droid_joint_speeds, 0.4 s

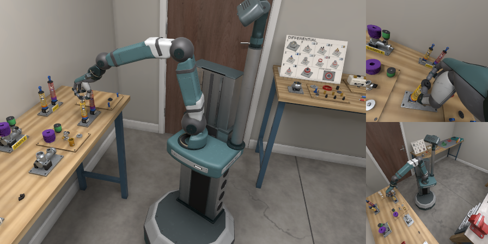R joints 66 6 105 29 22, 306 -489 132, 23 3 -97, 12 -99 0, 13, tips 17 27 107, 18 65 108, 6 45 63. Torso joints 477. Base. Camera 968 582 790, -68 -49 -54, -61 79 6

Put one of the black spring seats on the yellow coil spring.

[0.00, 0.05, 0.08, -0.12, -0.04, 1.00, 0.001, 0.003, -0.001, 0.000, 0.000, 0.000, 0.000, 0.000, 0.000, 0.000, 0.000, 0.000, 0.000]
